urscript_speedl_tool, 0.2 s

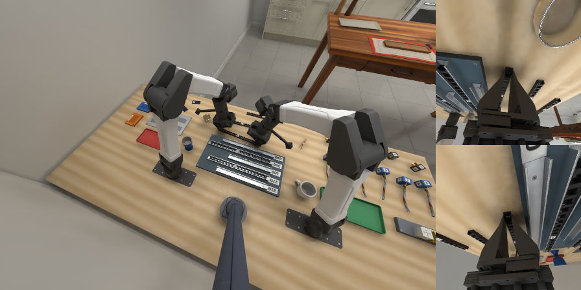R 212 614 393, -24 96 13, -44 1 -90, 14. L 9 614 493, 23 97 -11, 44 -1 90, 14. Camera 631, 0 85 53, 100 0 0

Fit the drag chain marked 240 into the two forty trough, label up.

speedl(in_tool([-0.002, 0.002, -0.010, -0.01, 0.00, 0.01]), a=5) # right
rq_move(242) # right
speedl(in_tool([-0.003, 0.000, -0.010, 0.02, -0.01, 0.00]), a=5) # left
rq_move(242) # left
